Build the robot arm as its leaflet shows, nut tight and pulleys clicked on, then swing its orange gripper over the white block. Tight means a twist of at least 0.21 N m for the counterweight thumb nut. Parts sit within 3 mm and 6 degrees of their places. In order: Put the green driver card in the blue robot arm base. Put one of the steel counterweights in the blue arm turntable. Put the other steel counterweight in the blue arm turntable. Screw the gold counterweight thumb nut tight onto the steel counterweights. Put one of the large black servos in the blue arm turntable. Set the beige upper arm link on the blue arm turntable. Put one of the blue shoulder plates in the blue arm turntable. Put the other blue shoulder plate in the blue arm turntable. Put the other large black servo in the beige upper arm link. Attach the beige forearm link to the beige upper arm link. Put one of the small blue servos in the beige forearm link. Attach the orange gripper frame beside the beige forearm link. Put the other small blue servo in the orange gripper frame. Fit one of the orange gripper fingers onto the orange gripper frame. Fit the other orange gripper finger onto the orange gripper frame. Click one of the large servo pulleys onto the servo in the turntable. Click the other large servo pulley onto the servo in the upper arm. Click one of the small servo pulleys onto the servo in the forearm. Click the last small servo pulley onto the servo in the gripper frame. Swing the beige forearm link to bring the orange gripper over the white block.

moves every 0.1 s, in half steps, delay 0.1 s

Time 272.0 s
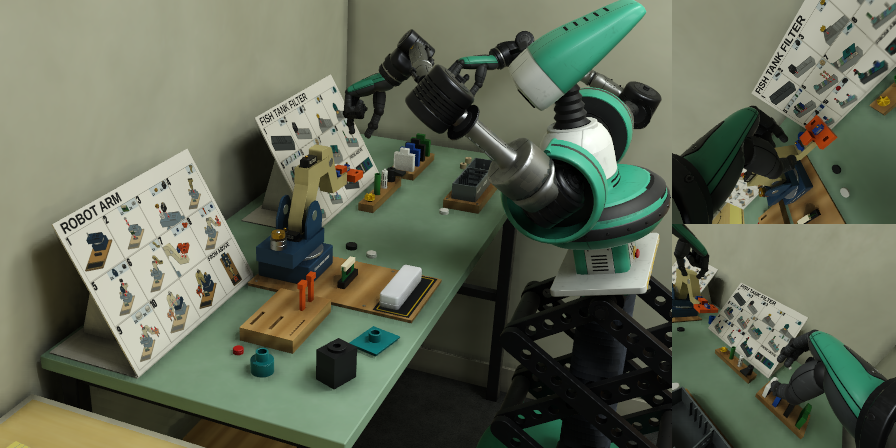C524 R582667837458585470410457504030t515524625i523569625m506570625r490540566l478539560e692666815 L516657737484597480585503447013t515472625i515434626m507456571r490459564l478460557e549616651

L509478388498536498500m499500502l500500502
L503496391499538496500r500501501
L498504399501540496500r500500501
L496512407500540498500m500500501r500500501
L494518412498540498500
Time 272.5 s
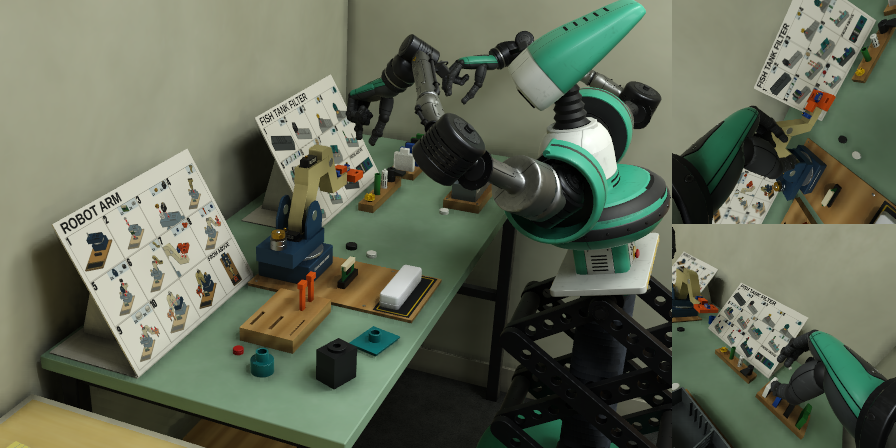C524 R582667837458585470410457504030t515524625i523569625m506570625r490540566l478539560e692666815 L518654711480597486564502423012t515472625i515434626m506457573r490460566l478460559e550628620

L491520418498538498500
L488522424498538498500
L488524426500540498500
L488528426501540496500
L486528425500540498500
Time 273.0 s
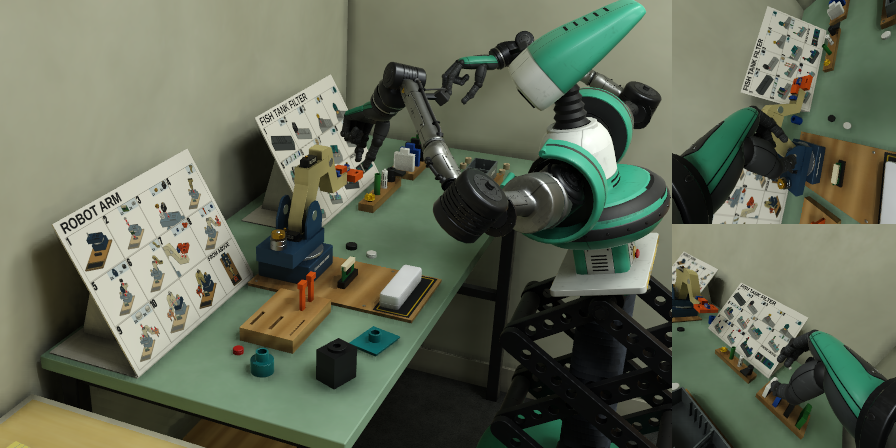C524 R582667837458585470410457504030t515524625i523569625m506570625r490540566l478539560e692666815 L516660691477597493534501406012t515472625i515434626m506457574r490460566l478460560e558646601

L484530427500538498500
L480534425498538498500
L478538422498540498500
L475542420498540498500
L471546415500540498500
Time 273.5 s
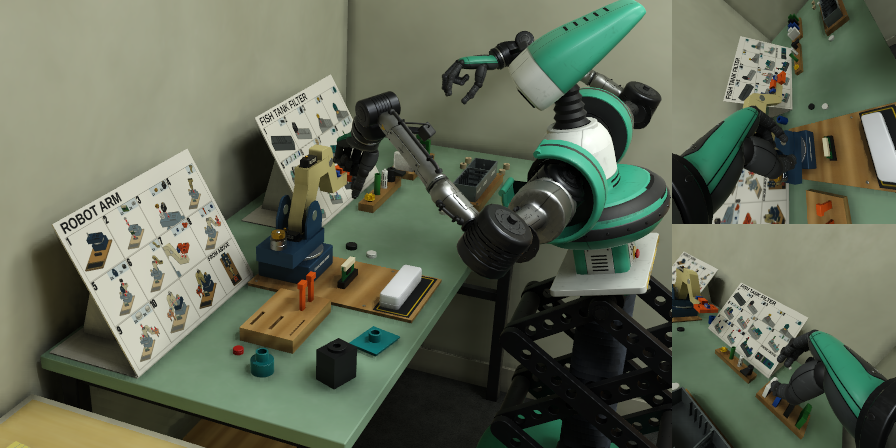C524 R582667837458585470410457504030t515524625i523569625m506570625r490540566l478539560e692666815 L512669672477597501501501400012t515472625i515434626m506457574r490460566l478460560e568657592

L466552411500538498500
L462558410500536500500
L455562413498530500500
L448564418498526500500
L441562429498520500500
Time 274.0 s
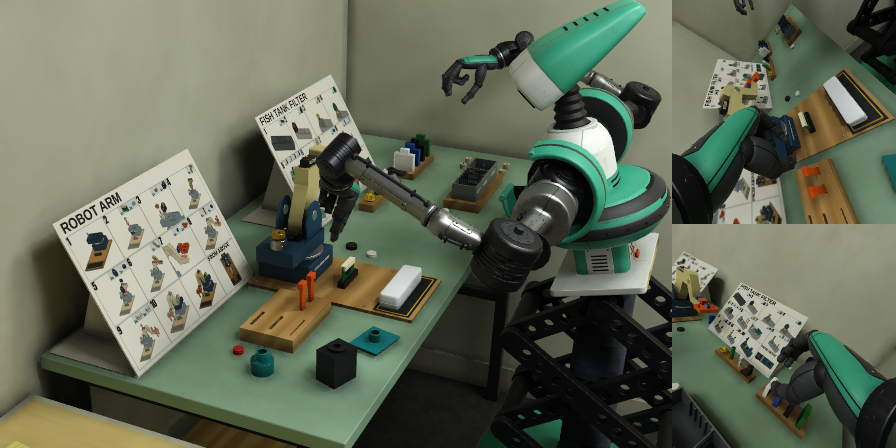C524 R582667837458586470410457504030t515524625i523569625m506570625r490540566l478539560e692666815 L503683650479597508472502404012t515472625i515434626m506457574r490460566l478460560e572662589

L435560447498518500500
L438552467498512500500
L451542489498508500500
L470528500e478488513
Re498504502 L486512502
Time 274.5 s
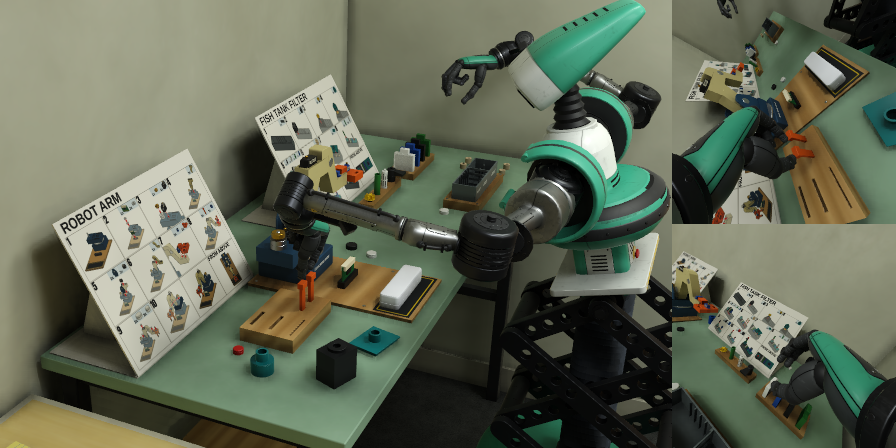C524 R582667837458586470410457504030t515524625i523569625m506570625r490540566l478539560e692666815 L489696641481598510461502408012t515472625i515434626m506457574r490460566l478460560e564660594

L498500502500500502500
hold
hold
L498512500500500502500
L500524500
